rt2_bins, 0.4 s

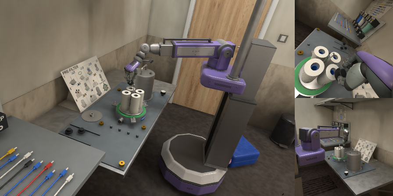R 604 279 947, 0 0 -100, 49 87 0, 18, tips 15 31 122, 24 64 123, 6 66 122, -8 28 64, -17 31 57. Base. Camera 291 1534 1555, 13 -86 -49, -97 -22 14

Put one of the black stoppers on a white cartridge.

0 123 137 117 130 127 126 247 128 128 128 128 128 128 128 128 128 128 128 128 128 128 128 128 128 128
